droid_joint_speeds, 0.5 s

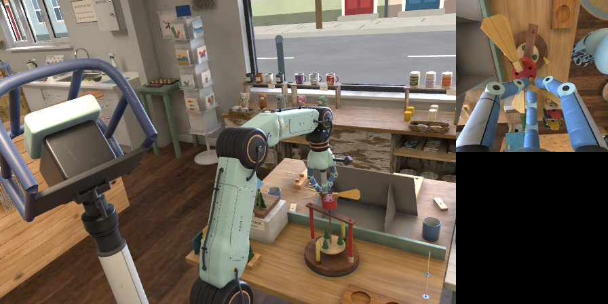R joints 84 24 79 4 77 -157, 51 -525 301, -7 1 -100, 30 95 -1, 11, tips 0 -13 146, 12 7 147, -12 7 147. Torso joints 282. Base. Camera -613 362 987, 72 -55 -42, -65 -74 -14

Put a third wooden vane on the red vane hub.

[0.00, 0.01, 0.04, 0.00, -0.05, 0.00, 1.00, 0.000, 0.000, 0.000, 0.000, 0.000, 0.000, 0.000, 0.000, 0.000, 0.000, 0.000, 0.000, 0.000]
